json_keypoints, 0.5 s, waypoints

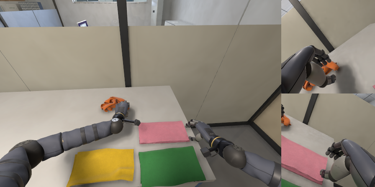R 493 -263 895, 44 28 -86, 88 6 47, 44, tips 15 17 125, 21 76 125, 4 76 126, -13 77 121, -27 79 109. L 663 89 883, 57 -6 -82, -82 3 -57, 37, tips 15 -21 125, 21 -73 126, 4 -73 125, -12 -73 122, -27 -75 110. Base. Head 0 38. Camera 136 0 1436, 79 0 -62, 0 -100 0
{"right": {"points": [440.4, -296.5, 997.9, 464.5, -265.1, 880.2, 520.8, -261.2, 910.1], "thumb": [14.5, 17.4, 124.6], "index": [20.8, 76.2, 125.4], "middle": [3.6, 76.2, 125.6], "ring": [-12.5, 76.5, 121.2], "little": [-27.3, 78.5, 109.5]}, "left": {"points": [594.2, 96.7, 981.7, 639.1, 90.1, 867.0, 686.1, 88.6, 899.8], "thumb": [15.0, -20.6, 124.6], "index": [21.1, -72.8, 125.7], "middle": [3.9, -73.0, 125.2], "ring": [-12.4, -73.3, 121.8], "little": [-27.2, -75.5, 109.5]}, "base": [0.0, 0.0, 0.000], "head": [0.001, 0.662]}

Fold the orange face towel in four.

{"right": {"points": [440.5, -296.6, 998.4, 464.6, -265.2, 880.7, 520.9, -261.3, 910.6], "thumb": [14.7, 17.9, 124.6], "index": [20.8, 76.3, 125.4], "middle": [3.7, 76.3, 125.5], "ring": [-12.5, 76.7, 121.3], "little": [-27.2, 78.7, 109.4]}, "left": {"points": [648.7, 101.4, 927.7, 700.7, 98.9, 816.1, 744.0, 96.5, 849.9], "thumb": [15.1, -22.3, 124.6], "index": [21.1, -71.2, 125.8], "middle": [3.8, -72.0, 125.2], "ring": [-12.4, -72.3, 121.8], "little": [-27.2, -74.4, 109.5]}, "head": [0.001, 0.665]}
